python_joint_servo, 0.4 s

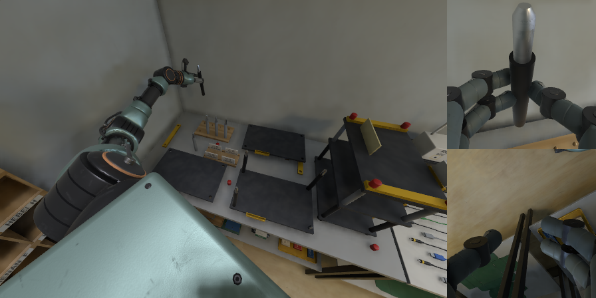R joints -40 13 130 0 -85 -70, 226 -299 813, 9 -15 -98, 21 97 -13, 36, tips 0 -27 145, 12 26 147, -12 26 147. L joints 26 58 63 75 -38 63, 663 687 1137, 91 11 -41, 12 -99 0, 10, tips 0 14 143, 12 -14 146, -12 -12 144. Torso joints 785. Base. Head 40 50. Camera 109 56 1542, 49 41 -77, 64 -77 0
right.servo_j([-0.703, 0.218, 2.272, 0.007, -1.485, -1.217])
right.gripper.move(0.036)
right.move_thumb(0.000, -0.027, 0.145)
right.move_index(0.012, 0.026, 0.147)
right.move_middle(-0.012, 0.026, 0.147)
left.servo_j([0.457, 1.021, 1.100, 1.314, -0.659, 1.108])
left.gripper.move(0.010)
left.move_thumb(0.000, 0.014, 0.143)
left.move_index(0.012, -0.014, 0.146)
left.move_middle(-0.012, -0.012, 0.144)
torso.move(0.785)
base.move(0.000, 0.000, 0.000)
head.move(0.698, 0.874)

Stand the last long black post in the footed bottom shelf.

right.servo_j([-0.704, 0.233, 2.271, 0.019, -1.481, -1.207])
left.servo_j([0.449, 1.025, 1.116, 1.304, -0.657, 1.126])
left.gripper.move(0.000)
left.move_thumb(0.000, -0.018, 0.123)
left.move_index(0.012, 0.016, 0.129)
left.move_middle(-0.012, 0.013, 0.131)
base.move(0.016, -0.078, -0.089)
